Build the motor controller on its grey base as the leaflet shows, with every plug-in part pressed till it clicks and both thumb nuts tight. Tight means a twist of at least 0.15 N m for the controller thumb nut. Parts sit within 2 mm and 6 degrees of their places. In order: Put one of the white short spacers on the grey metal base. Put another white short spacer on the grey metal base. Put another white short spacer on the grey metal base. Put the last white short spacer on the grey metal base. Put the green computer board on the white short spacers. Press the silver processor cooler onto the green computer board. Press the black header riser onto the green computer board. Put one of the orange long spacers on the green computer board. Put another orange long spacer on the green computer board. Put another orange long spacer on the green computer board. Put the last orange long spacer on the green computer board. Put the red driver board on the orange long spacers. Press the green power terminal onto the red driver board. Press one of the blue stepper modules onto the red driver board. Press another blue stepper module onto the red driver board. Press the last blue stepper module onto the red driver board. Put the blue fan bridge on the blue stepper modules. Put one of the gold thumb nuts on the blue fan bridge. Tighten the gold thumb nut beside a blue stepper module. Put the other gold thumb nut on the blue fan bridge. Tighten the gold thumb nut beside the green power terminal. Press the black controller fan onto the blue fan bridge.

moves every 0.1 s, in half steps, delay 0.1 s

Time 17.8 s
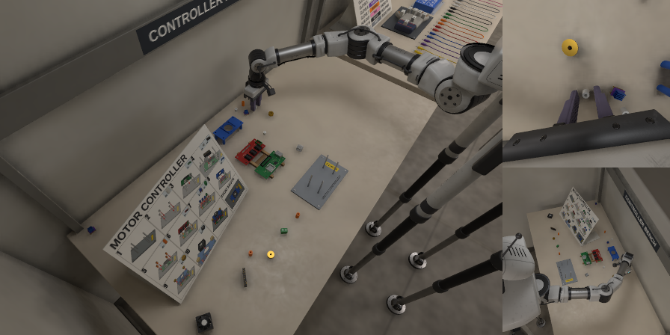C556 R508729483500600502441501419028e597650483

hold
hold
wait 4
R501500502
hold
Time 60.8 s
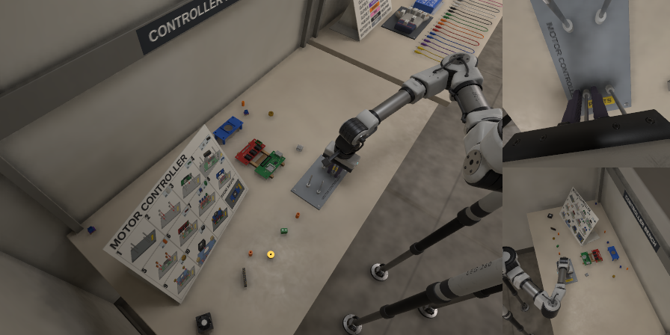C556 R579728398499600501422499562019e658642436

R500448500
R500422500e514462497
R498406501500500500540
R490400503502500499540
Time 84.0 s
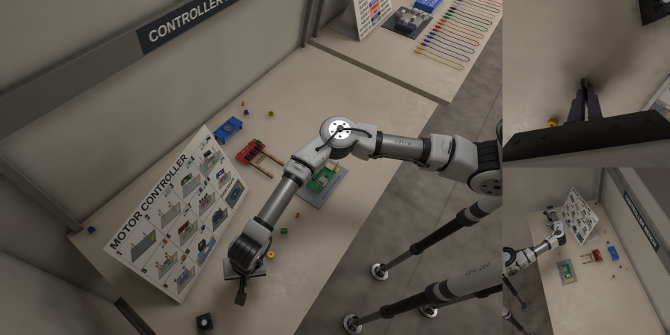C556 R499727304499600500401499488007e557646372

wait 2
R502474503
R508448510500504500500
R525436532500512500500
R543440556500518500500
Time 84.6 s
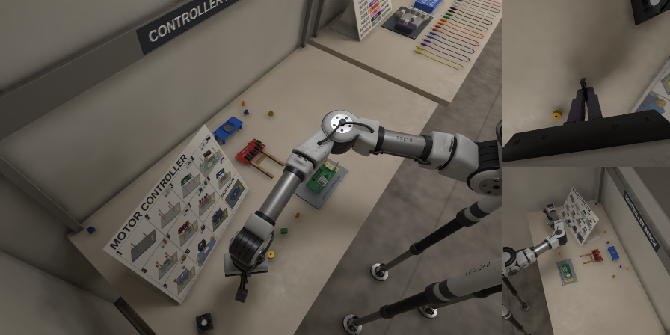C556 R500720306498600500400498490007e557643374

R553454576500520500500
R559468582499520498500
R563478584499520498500
R564480586501520497500
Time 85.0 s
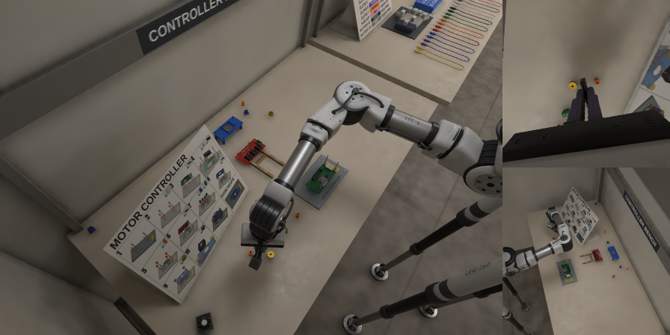C556 R512710322498600500400498505007e565635392

R565482585501522497500
R564482586499522498500
R564482586500520500500
R564480586502520499500
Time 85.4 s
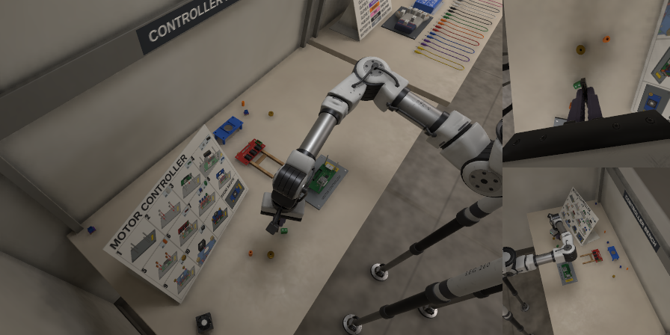C556 R523707339498600500402498519007e580630410

R564480586501522497500
R564480586499522498500
R563482584500520500500
R563482584500520500500
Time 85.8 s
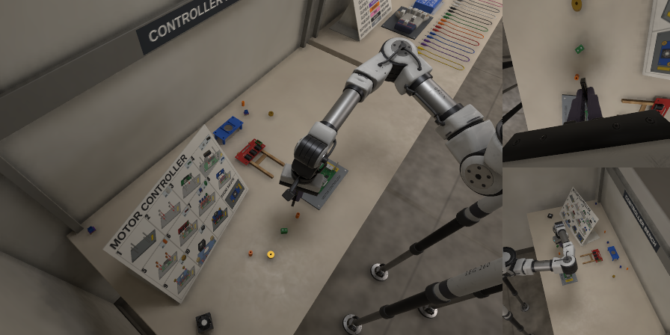C556 R538702360498600500407498536007e599624423

R563480584501520497500
R563480584501520497500
R561482585500520500500
R560486583500522500500
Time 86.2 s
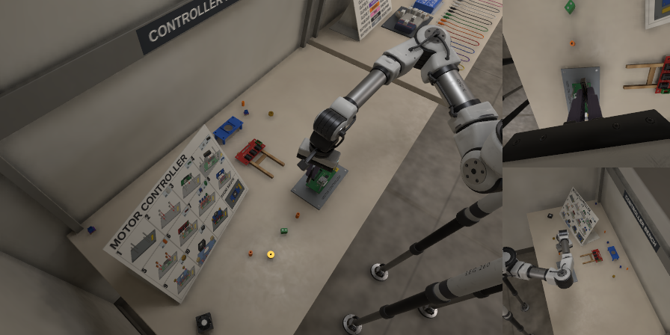C556 R552698379499600501413498550007e621620432

R554514573499522498500
R543546556499518498500
R523572533502512499500
R506580510
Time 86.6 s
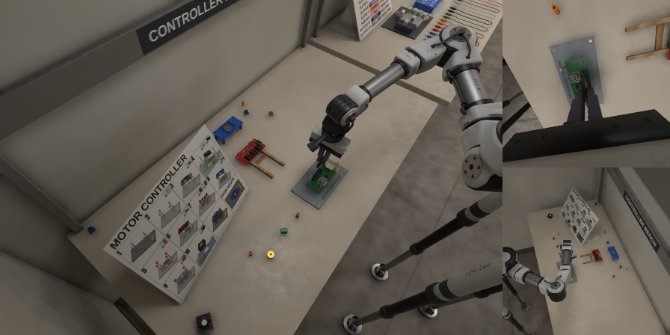C556 R561701393499600500421499561007e640621434

R500570500
R500554500
R502530499
hold
